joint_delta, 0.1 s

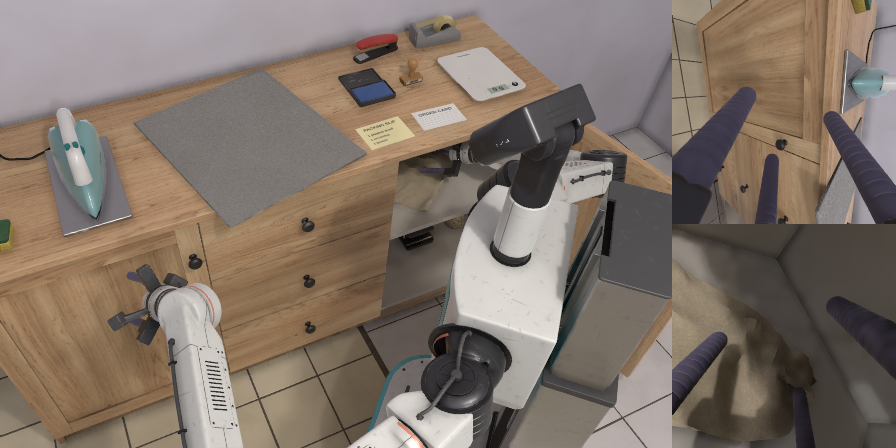R joints 117 132 40 83 0 -27 -14, 341 -799 511, 90 -18 -40, 39 -8 92, 115. L joints 80 63 105 117 44 61 110, 699 181 816, 72 -34 -61, 55 -26 79, 81. Torso joints 483. Camera 101 748 1855, 22 -63 -74, -94 -35 2

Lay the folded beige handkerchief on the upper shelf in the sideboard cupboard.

R488511509510498504496500 L500499500500500500500500
